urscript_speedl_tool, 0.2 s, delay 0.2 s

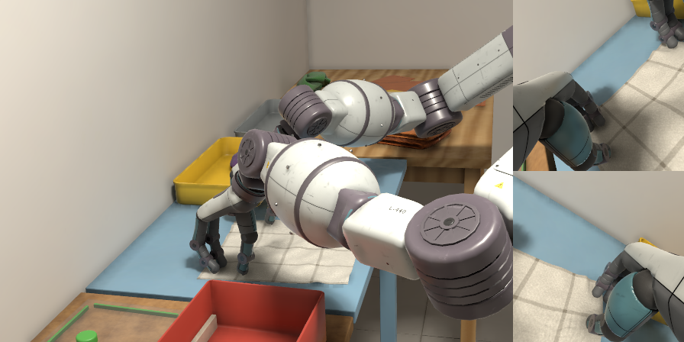R -37 624 1514, 3 100 2, -91 2 42, 30, tips 21 33 153, 30 83 155, 6 83 154. L -89 624 1296, 2 100 -1, 86 -2 -52, 30, tips 21 -32 153, 30 -83 155, 6 -83 155. Base. Camera 645, -2 33 94, 100 6 0

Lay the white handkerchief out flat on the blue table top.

speedl(in_tool([-0.005, -0.035, -0.061, 0.00, 0.00, -0.02]), a=5) # right
rq_move(188) # right
set_thumb([0.000, 0.000, 0.000]) # right
set_index([0.000, 0.000, 0.000]) # right
set_middle([0.000, 0.000, 0.000]) # right
speedl(in_tool([0.005, 0.024, -0.061, 0.00, -0.01, -0.02]), a=5) # left
rq_move(180) # left
set_thumb([0.000, 0.000, 0.000]) # left
set_index([0.000, 0.000, 0.000]) # left
set_middle([0.000, 0.000, 0.000]) # left
set_base([0.000, 0.000, 0.00])
